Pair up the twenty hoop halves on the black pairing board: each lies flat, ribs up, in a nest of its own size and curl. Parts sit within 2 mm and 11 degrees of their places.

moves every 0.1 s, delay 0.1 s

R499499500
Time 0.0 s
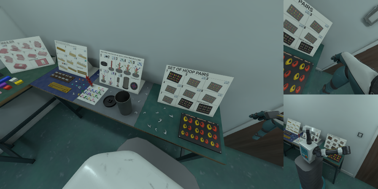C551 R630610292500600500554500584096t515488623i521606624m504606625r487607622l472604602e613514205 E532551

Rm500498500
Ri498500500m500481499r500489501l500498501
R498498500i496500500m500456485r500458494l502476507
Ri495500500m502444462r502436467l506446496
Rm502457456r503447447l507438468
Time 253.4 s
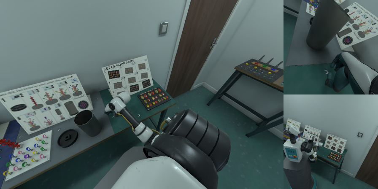C547 R445658344500600500401500513008t518530607i518563608m507544574r490540566l479539559e518632285 E452547

R498514502
R498512502
R499510501
R499508500
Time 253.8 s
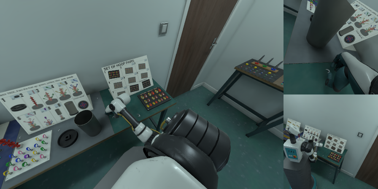C547 R444664345500600500401500512008t518530607i518563608m507544574r490540566l479539559e518632286 E452547

R500505499
R499503499
hold
hold
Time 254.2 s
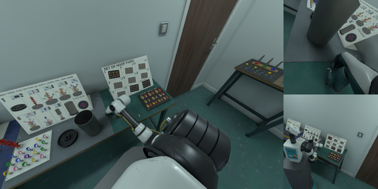C547 R444666345500600500401500512008t518530607i518563608m507544574r490540566l479539559e518633285 E452547

hold
Rt500504500i500495501
hold
hold
Rt500503500i501495500
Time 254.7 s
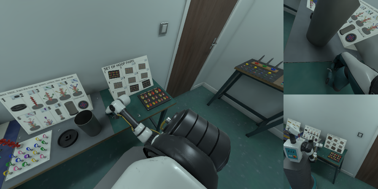C547 R444666346500600500401500512003t518534607i518559608m507544574r490540566l479539559e518633285 E452547

Ri501494500
Rt500497500
Rt500498499i500499499
Rt500501498i500499498m500500498r500500499l500500499
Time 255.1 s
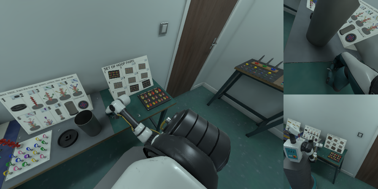C547 R444666346500600500401500512001t518534607i519556609m507544574r490540566l479539559e518632285 E452547

Ri500499499m500500497r500500497l500501498
hold
Rm500500497r500500497l501501498
hold
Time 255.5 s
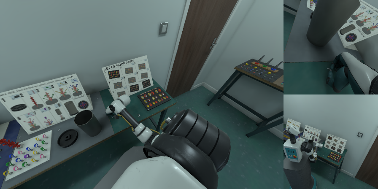C547 R444666346500600500401500512001t518534606i519556607m507544572r490540563l478540558e518633285 E452547

hold
Rl500500499
hold
R500499499
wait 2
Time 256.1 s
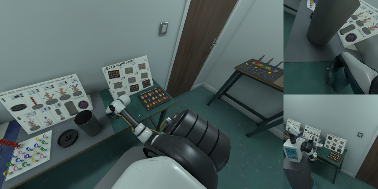C547 R444666346500600500401500512001t518534606i519556608m507544570r490540562l479540556e518633285 E452547

R500499499
R500498499
R500498500500499500500
R500498501500498500500
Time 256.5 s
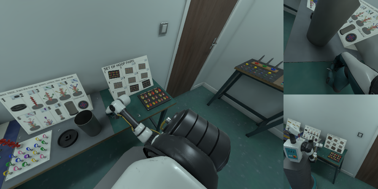C547 R444666345500600500401500512001t518534606i519556608m507544570r490540562l479540556e518633285 E452547

R501498503500496500500
R501498504500494500500
R501498505500492500500
R501498506500491500500
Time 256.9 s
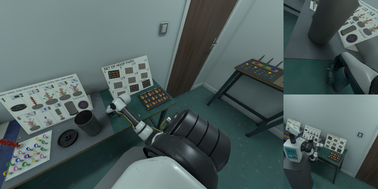C547 R444666347500600500400500505000t518534606i519556608m507544570r490540562l479540556e518632288 E452547

R502498508500489500500
R502499509500487500500
R502498511500485500500
R503499512500484500500
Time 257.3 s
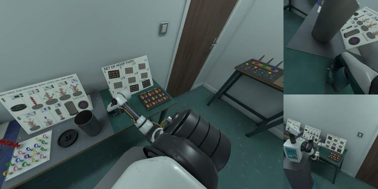C547 R445666350500600500401500489000t518534606i519556608m507544570r490540562l479540556e519630295 E452547

R503498513500483500500
R503498513500483500500
R503499513500482500500t500501500i501497498m500500499
R504499513500482500500
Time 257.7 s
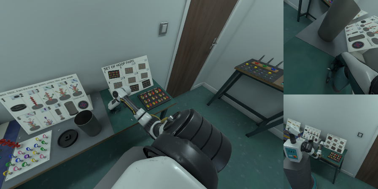C547 R446666355500600500405500468000t518534606i519556608m507544570r490540562l479540556e517626304 E452547

R504498513500481500500
R504498514500481500500
R503498514500482500500
R503498513500482500500
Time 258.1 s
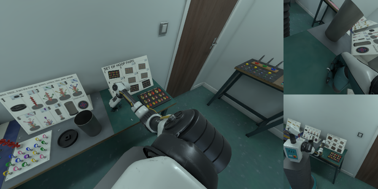C547 R448666362500600500419500442000t518534607i519555607m507544569r490540562l479540556e512620313 E452547

R504498512500483500500
R504498511500484500500
R503498510500485500500
R502498509500486500500
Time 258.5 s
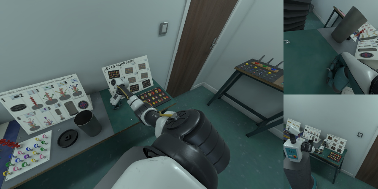C547 R450666367500600500434500425000t518534607i519555607m507544569r490540562l479540556e504613320 E452547

R502498508501488500500
R503498507501489500500
R503498506500491499500
R502498504500493499500
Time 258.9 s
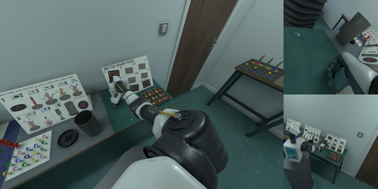C547 R451666371500600500448500414000t518534607i519555607m507544569r490540562l479540556e497605324 E452547

R501498502500495500500
hold
R500498499501499500500
hold
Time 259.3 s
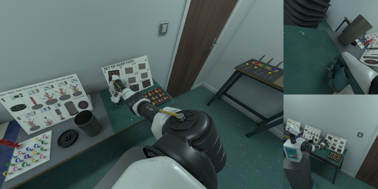C547 R451666372500600499453499412000t518534607i519555607m507544569r490540562l479540556e492599327 E452547

hold
hold
hold
R501498498
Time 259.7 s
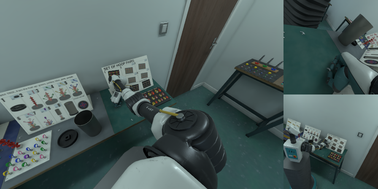C547 R451666372500600500453500411000t518534607i519555607m507544569r490540562l479540556e492599327 E452547

hold
hold
R501498498
hold
Rt501503499i500499500
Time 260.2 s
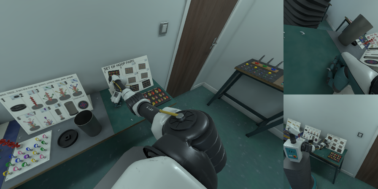C547 R451666372500600500453500411000t518534607i519555607m507544569r490540562l479540556e493599327 E452547

Rt501502499
Rt500501500
Rt500499500i500501500
Rt500496500i500503499
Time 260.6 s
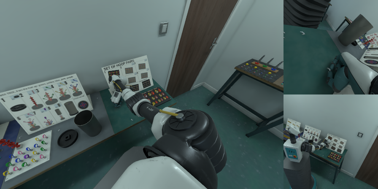C547 R451666372500600500453500411000t518534607i519555608m507544569r490540562l479540556e493599327 E452547

Rt500494500i500505499
Rt500497500i499507500m500500502r500500502l500500501
hold
hold
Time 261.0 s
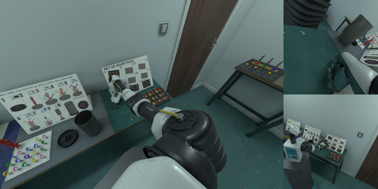C547 R451666372500600500453500411007t518529607i519560607m507544569r490540562l479540556e493600327 E452547

hold
hold
R500495498t500502499i500499500m499500503r500500502l500499503
R500492498m499500501r499500500l500499501
R501488498m500500503r500500502l500499502
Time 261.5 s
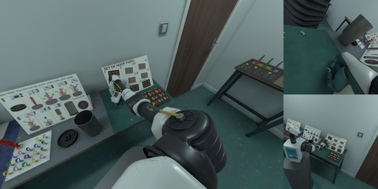C547 R451666372500600500453500411008t518530607i518563607m507544571r491540564l478540557e493600327 E452547

R501487498t500502500i500499500m500500499r500500499l501500499
R501490498500504500500t500500501i499500500m500500502r500500502l501500501
R500494498500508500500t500501500i500499500m500500499r499500500l501500500
R501496498500513500500i500498500m500500499r500500499l500500499
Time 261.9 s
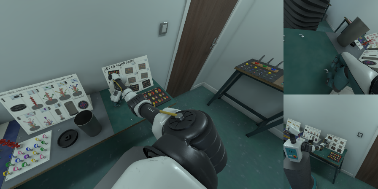C547 R451662372500600500452500412005t518532606i518562607m506544573r490540565l479539558e495602326 E452547

R501497499500516500500i500499500m500500501r500500501l500500501
R501497499500518500500t500501500i500499500m500500499r500500499l500500499
R500497498500519500500t500500501i500501500m500500502r500500502l500500501
R500496498500520500500r500500501l500500501
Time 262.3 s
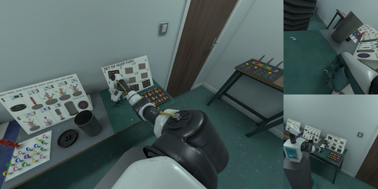C547 R451662372500600500437500422004t518533606i518561607m506543573r490540565l479539559e502608324 E452547

R500497498500520501500
R501497498500520501500
R501497498500519500500i500499500
R501496498500519500500
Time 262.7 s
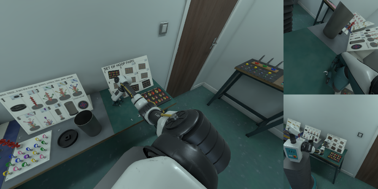C547 R451661372500600500418500442004t518533607i518562608m506543574r490540566l479539560e511614321 E452547

R501497498500520500500
R501497498500520500500
R501497498501519500500
R501497498501519500500
